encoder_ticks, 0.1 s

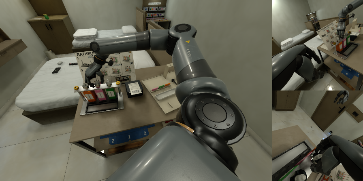R joints 90 66 -86 97 126 -52 -42, 592 -112 169, 0 -1 -100, 17 98 -1, 39, tips 17 19 123, 26 75 125, 6 74 125, -13 40 67. L joints 62 74 -33 70 121 -86 -28, 616 355 304, -16 -30 -94, -68 72 -12, 12, tips 17 -26 124, 25 -67 125, 6 -44 75, -13 -40 66. Torso joints 611. Base. Head -38 48. Camera 112 -49 564, 53 -41 -74, -62 -79 0
3076,2799,1066,3151,3484,1460,1566,39,17,19,123,26,75,125,6,74,125,-13,40,67,2753,2895,1668,2839,3429,1068,1731,12,17,-26,124,25,-67,125,6,-44,75,-13,-40,66,611,0,0,2048,1616,2594

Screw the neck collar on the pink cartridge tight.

3025,2683,1167,2966,3552,1210,1246,39,17,19,123,26,75,125,6,74,125,-13,40,67,2754,2894,1668,2837,3429,1067,1730,12,17,-26,124,26,-66,125,6,-43,75,-13,-40,66,611,0,0,2048,1617,2594
